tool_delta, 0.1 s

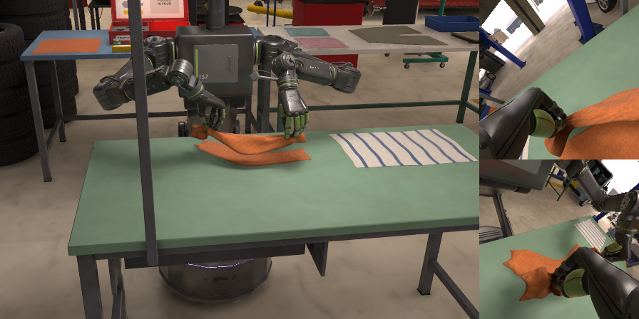R -86 619 1546, 0 100 -1, 85 0 53, 0, tips 14 40 125, 22 51 126, 2 50 125, -12 47 121, -27 49 109. L 161 622 1498, 1 100 -1, -27 1 96, 0, tips 14 -39 125, 21 -52 126, 2 -50 125, -12 -47 122, -28 -49 110. Base. Camera 1529, 1 43 90, 100 -1 0

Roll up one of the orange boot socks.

R521517523500500500500t506539478i496477488m503489495r500500500l500500500 L488525523499500500500t506461478i497524488m503511494r500499500l500500500 B500500500
